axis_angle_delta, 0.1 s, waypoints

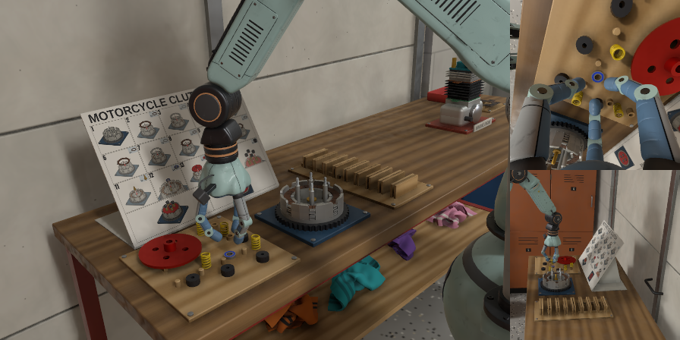R 425 235 900, -2 -1 -100, 100 -4 -2, 31, tips 0 -24 146, 20 11 146, -20 12 147. Base. Camera -214 694 1334, 72 -59 -37, -65 -75 -6

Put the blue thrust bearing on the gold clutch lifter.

position: 0.0 0.3 -0.3; rotation: 0.81 -0.59 0.00 0.5; gripper: 3.2; thumb: 0.0 0.0 0.0; index: 0.0 0.0 0.0; middle: 0.1 0.1 0.0
base: 0.0 0.0 0.0
